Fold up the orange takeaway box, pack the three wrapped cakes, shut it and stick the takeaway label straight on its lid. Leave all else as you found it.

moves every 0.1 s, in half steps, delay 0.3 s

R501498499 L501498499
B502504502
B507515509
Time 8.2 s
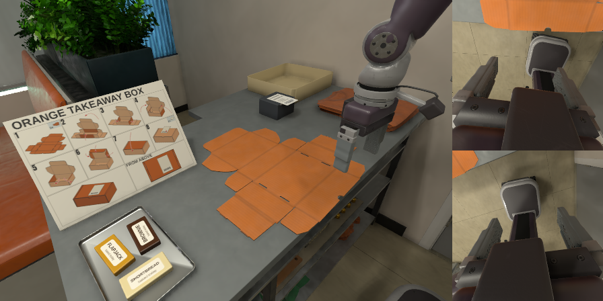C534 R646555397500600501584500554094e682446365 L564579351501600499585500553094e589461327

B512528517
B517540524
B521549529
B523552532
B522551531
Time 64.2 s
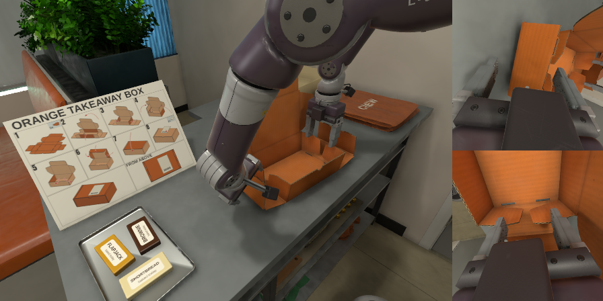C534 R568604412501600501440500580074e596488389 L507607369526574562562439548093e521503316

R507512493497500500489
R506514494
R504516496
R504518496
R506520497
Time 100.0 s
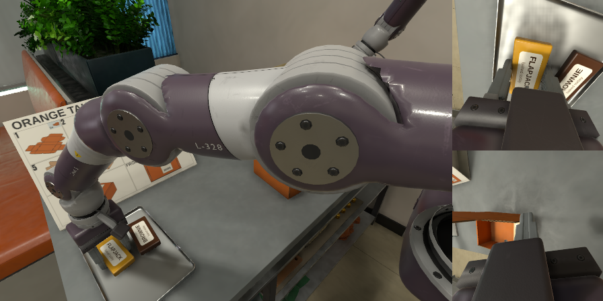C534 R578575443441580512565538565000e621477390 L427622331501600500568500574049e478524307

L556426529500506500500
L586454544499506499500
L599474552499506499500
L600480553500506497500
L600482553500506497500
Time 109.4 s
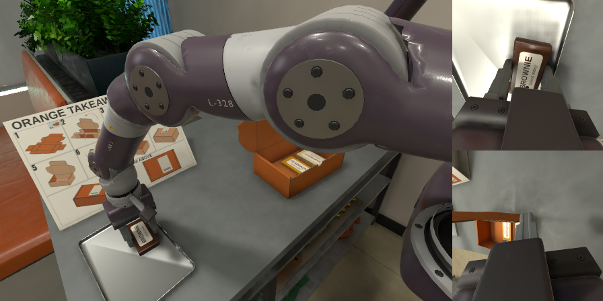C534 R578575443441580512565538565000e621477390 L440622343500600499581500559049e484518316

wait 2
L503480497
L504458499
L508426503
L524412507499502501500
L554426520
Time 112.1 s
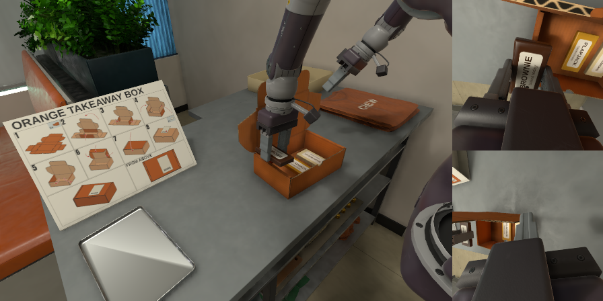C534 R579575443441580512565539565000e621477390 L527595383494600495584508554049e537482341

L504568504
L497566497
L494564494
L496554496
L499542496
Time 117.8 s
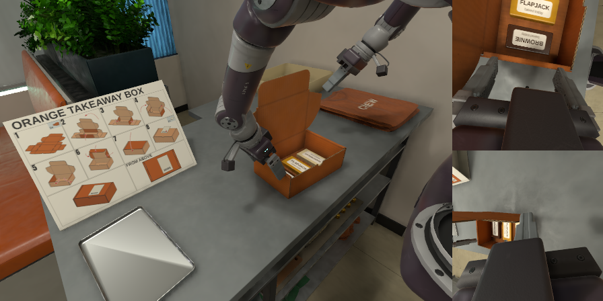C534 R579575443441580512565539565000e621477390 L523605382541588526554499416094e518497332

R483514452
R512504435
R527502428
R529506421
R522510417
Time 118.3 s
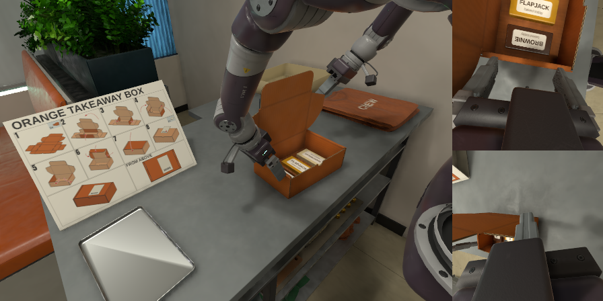C534 R571580438441580511565538565000e615479390 L523605382543587526554498416093e517499332

R491516428499500499500
R458522443
R438536460
R429550477
R427554494
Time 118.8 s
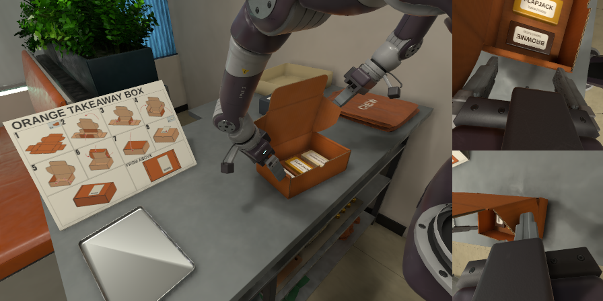C534 R576583419442580511565538565000e617473383 L523606382544587525554497416093e517499332

R431546509
R442528526
R456510535
R474500528
R494494511
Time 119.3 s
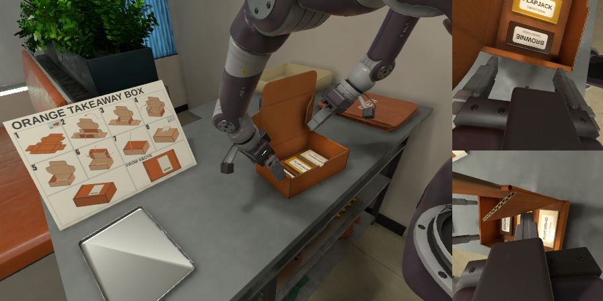C534 R558595414442581510565538565000e604484384 L523606381544587524554496416094e517499332

R521472482
R550446457
R565428450
R565426455 L501510499
R548452466e533448476 L501492499e509502497
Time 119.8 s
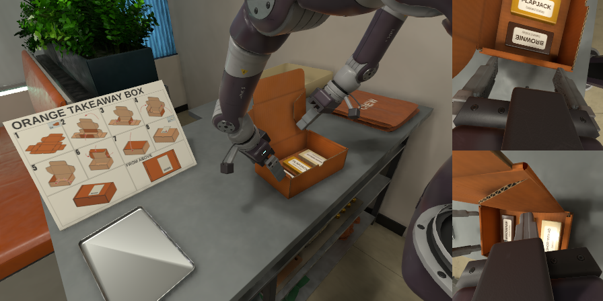C534 R554594417442581510565538565000e602485385 L523606381544587524554496416094e517499332

R528484475500498500500 L501470496
R521498476504488499500 L494460489
R521500476507476499500 L490466476501496501460
R523502480510468499500 L489470469500484497460
R526508486510466499500 L487472470499472493460
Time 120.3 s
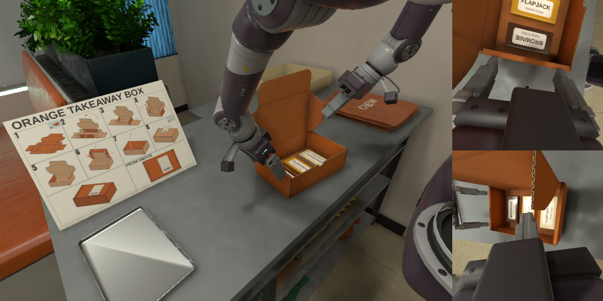C534 R568581408442581511565538566000e611470377 L523603381542587525554498416094e519497331

R524512493510464499500 L486474474496466490460
R521514502511464497500 L485472476496466487463
R518516507511464497500 L480472477496466487500
R517514509511464497500 L476474479497466489500
R517516511511464497500 L473476481497464489500
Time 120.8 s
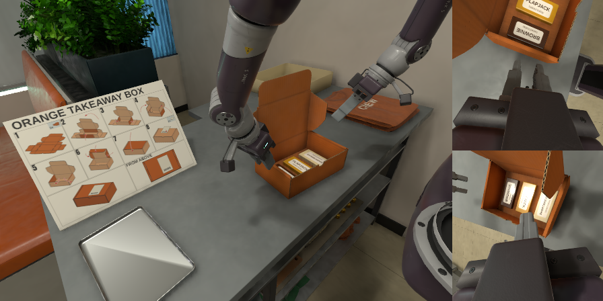C534 R574582404441581501544531584000e616471379 L520595375540586532569495427013e518488323

R517516511511466497540 L472476486496466490500
R517516511513464499540 L468476490496466490500
R515516513513464499540 L465476493497464489500
R513518513511464497540 L466476497497464489500
R510518513511466497540 L466476503497466489500
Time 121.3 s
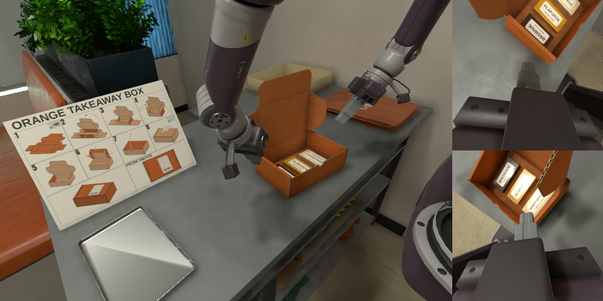C534 R578587407444582490514521597002e618476385 L513588370536583542587485453000e516482316

R504520513513466499523 L469478511497466489500
R498520513513466499500 L472480520497466489500
R494518511511464497500 L476482527497464489500
R490516510511464497500 L479482532497464489500
R484516507511466500500 L483484534497466489500
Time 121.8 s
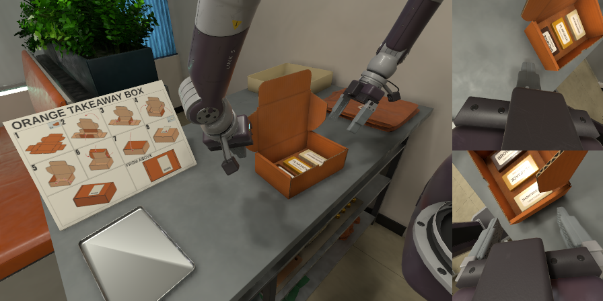C534 R581592411450584481481511598094e618482390 L504582371530581550596475484000e514478312

R482516504511468500500 L483484534499466490500
R482514504507478499500 L483484534499464490500
R482512504504488499500 L483482534499466490500
R489506503 L486484534497478494500
L487486532
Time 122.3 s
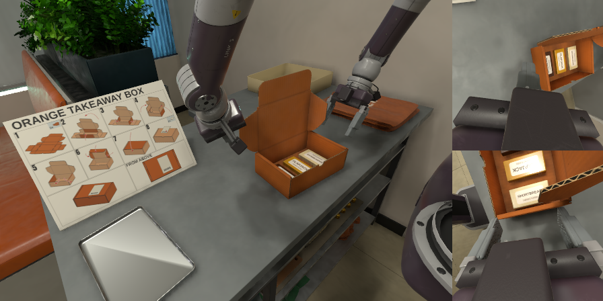C534 R578597414458587474450502587094e613488392 L498579380520580556592465517000e514477315

L493490518
L497496503
hold
hold
hold
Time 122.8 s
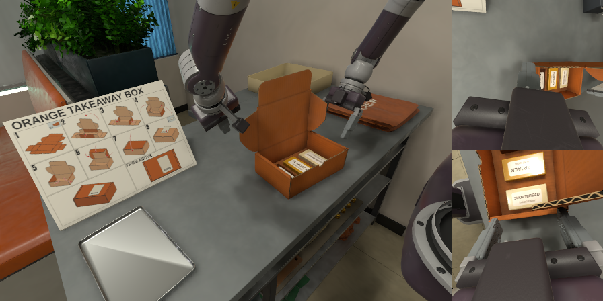C534 R575599415460588474446501584094e610490393 L494575388515581557586462533000e515477318

hold
R500498500
R501498501
hold
hold
hold
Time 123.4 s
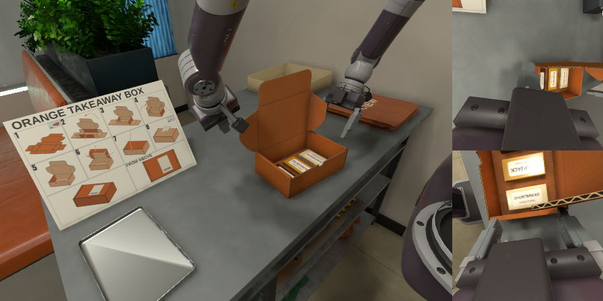C534 R575599415460588474446501584094e610490393 L494575388515581557586462532000e515477318

R504508496500502500500
R506518494500504500500
R507522496500504500500 L501498499
R506522497501504501500
R504520496
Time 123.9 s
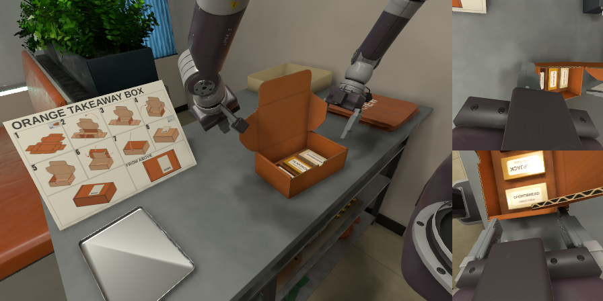C534 R576600415460588474447501585094e610491393 L494575388515581557586462532000e515477318

R501516496 L501500501
R501514499 L513508518501502499500
R501514499 L522518537
L529522547500504500500
R501514499 L531522545
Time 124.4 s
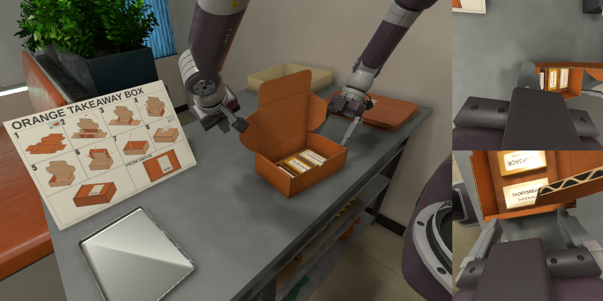C534 R576605414459588475448500586094e611495395 L494575389515581557586461532000e515477318

L539516520
L551508489
L554504461
L556506442
R499514496501500496500 L563508438
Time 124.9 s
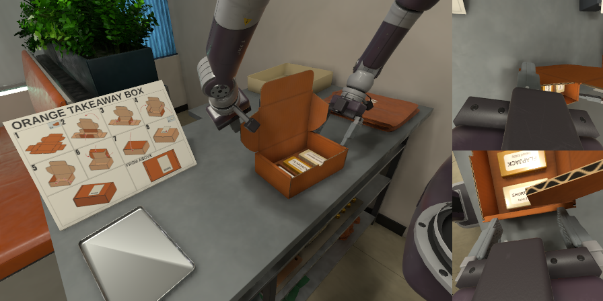C534 R576606414458587474448500586094e611496395 L503580397516581557587461530000e518482325

R499514496 L568510444500502500500
L569516474
L568524509
L562538537
L552548553
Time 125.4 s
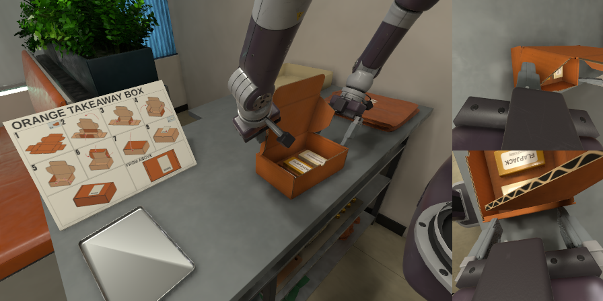C534 R577606414459587474449502586094e611496395 L518582383516580558587462530000e527478316

L538552561
L521546564
L500528562
L485510554501500499500
L483500534
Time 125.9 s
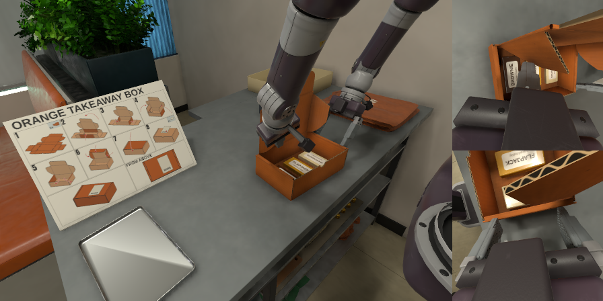C534 R577606414459587473449503586094e611496395 L531594395516581557587462530000e534488323

L491494508
L506470472
L516444436
L516428420
L512426424499502501500
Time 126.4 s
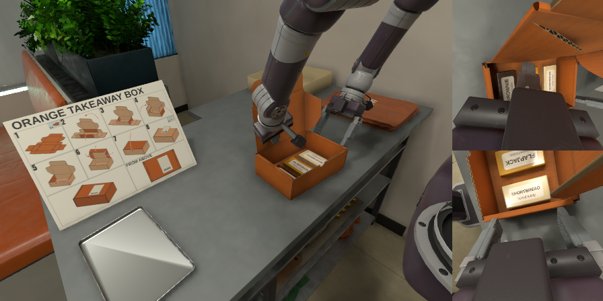C534 R577606415459587473449502586094e611496395 L530596403517581557587461530000e532494332

L510440453490510510500
L511458483484518518500
L510468499480522522500
L508468500480522522500
L508468500481520524500
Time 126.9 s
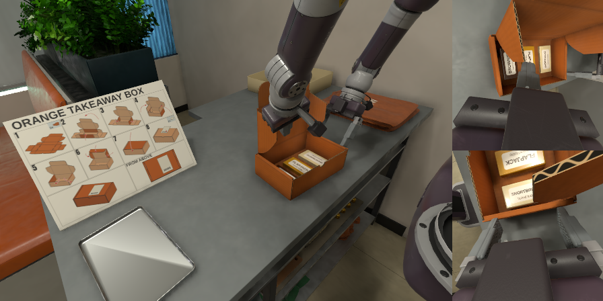C534 R576606414459587474449502586094e611496395 L533579387515583554590467527000e537476317

L511468500483522523500
L511468500483522523500
L510470499483520523500
L507468499481520524500
L504466499483522525500e526500492
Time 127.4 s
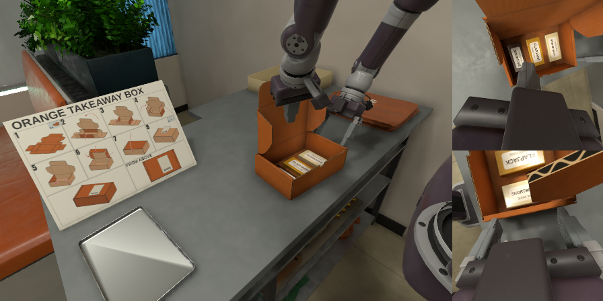C534 R577606415459587473449503586094e611496395 L536570388506593537599489511000e540462325

L506466500483522525500
L506466500483522525540
L507472510491522525540
L510484524500524525540
L511492531507524524540
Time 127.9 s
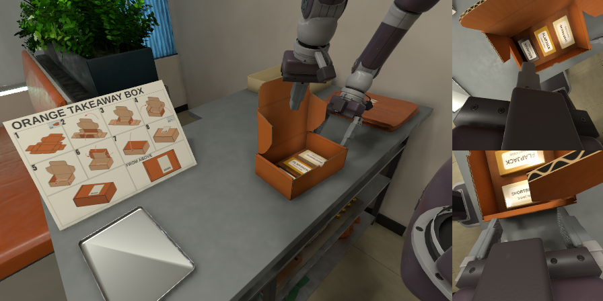C534 R577606415459587473449503586094e611497395 L538562388490597523599512491000e547459324

L511494531510524524540
L511492531510524524517
L512492533510526524500
L511492534510526524500
L508494534510524524500
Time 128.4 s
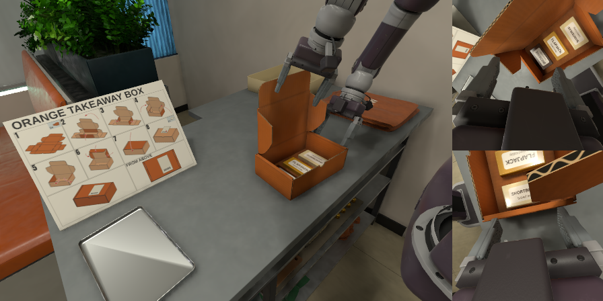C534 R577606415459587473449503586094e611496395 L541559395474592529589535471094e553460325

L504494535510524524500
L498494535510526524500
L494494534510526524500
L490496532510524524500
L484498532511524526500
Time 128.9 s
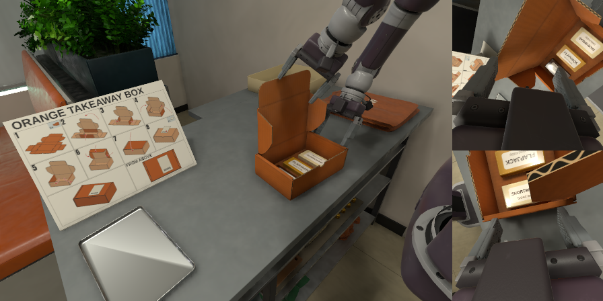C534 R577606415459587473449502586094e611497395 L543557405463582544570556455094e558462328

L481498532513524524500
L480498531511526523500
L480500528510524524500
L486530520506516517500
L493564507
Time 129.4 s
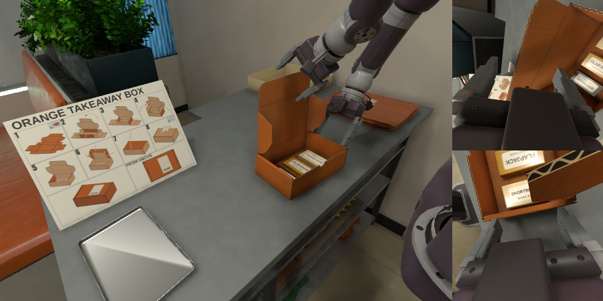C534 R577606415459587473449503586094e611497395 L540557415459568561544573448094e558466331

L496556499501502501500
L499524496
L499504496
hold
hold
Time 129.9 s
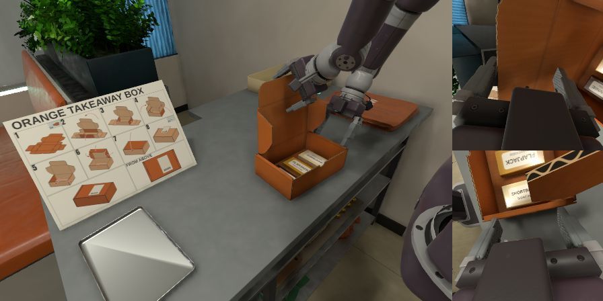C534 R577606415459587473449503586094e611496395 L538566418459562567531578447094e557475337

hold
hold
L497498497
hold
L497500497
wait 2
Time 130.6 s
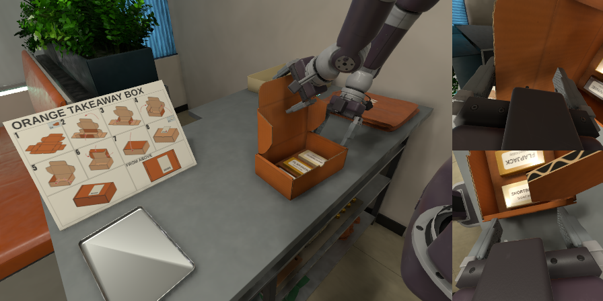C534 R577606415459587473449503586094e611497395 L537567418459562567532578447094e557475338

R500498497
R499488496
R496486496504496501500
R494490494503494500500
R494502494
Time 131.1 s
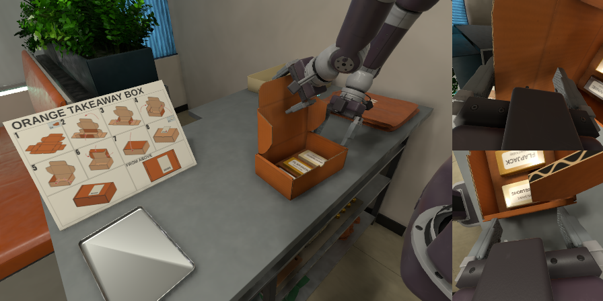C534 R577606414460588474449502586094e611496395 L537567418459562567532578447094e557475338

R497510497
R500514497
R500516497 L500498497500500500468
R500518497 L503498489500496500500
L507498479500494500460
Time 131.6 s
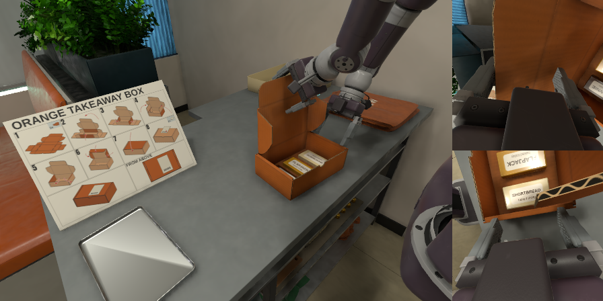C534 R576605414460588474447501585094e610495394 L537567418459562567532578447094e557475338

L509504475500496500470
L510508473499498499476
L509504475
L506492480501500501491
L503492486
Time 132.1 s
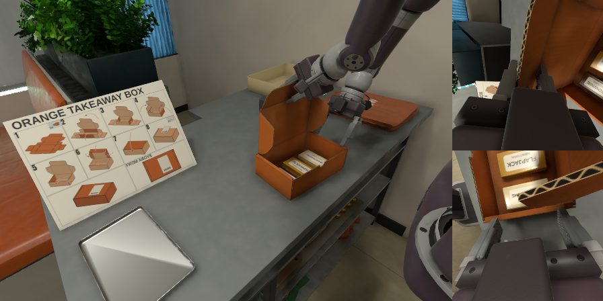C534 R576605414459587473447501585094e610497395 L540566413458562566533578447023e559473336

L496490499506500503500
L484494518514500509500
L474500537524498516500
L466512551530498521500
L463522553530500521500
